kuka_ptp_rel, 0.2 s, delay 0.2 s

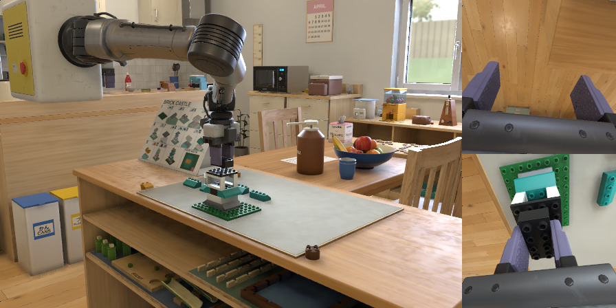R joints 83 77 -113 130 -111 69 -37, 337 -358 151, 0 0 -100, 100 6 0, 30. L joints -28 86 36 113 90 -98 21, 372 525 334, 0 0 -100, 0 -100 0, 94. Torso joints 578. Base. Camera -397 -1330 413, 61 77 -20, 78 -62 -1

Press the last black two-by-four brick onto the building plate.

R: PTP_REL {A1 -1.16, A2 -0.59, A3 -0.32, A4 -0.76, A5 -1.06, A6 -1.08, A7 0.33}
R: GRIP(18.7)
